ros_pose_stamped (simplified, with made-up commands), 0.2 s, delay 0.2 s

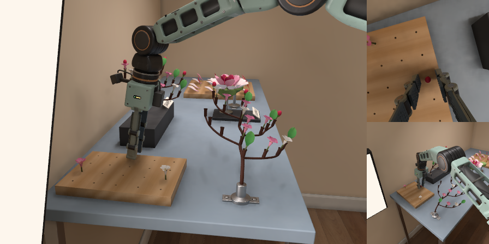R 719 -219 55, 18 -2 -98, -3 -100 1, 35. Base. Camera 472 582 401, 14 -94 -31, -99 -15 1
pose: {position: {x: 0.7190, y: -0.2190, z: 0.0549}, orientation: {x: 0.996, y: -0.012, z: 0.089, w: 0.008}}
gripper: {position: 0.0347}
base: {forward: 0.0000, left: 0.0000, turn_left: 0.000}

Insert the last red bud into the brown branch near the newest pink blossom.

pose: {position: {x: 0.7188, y: -0.2189, z: 0.0553}, orientation: {x: 0.996, y: -0.008, z: 0.090, w: 0.007}}
gripper: {position: 0.0098}
base: {forward: 0.0000, left: -0.0002, turn_left: 0.000}
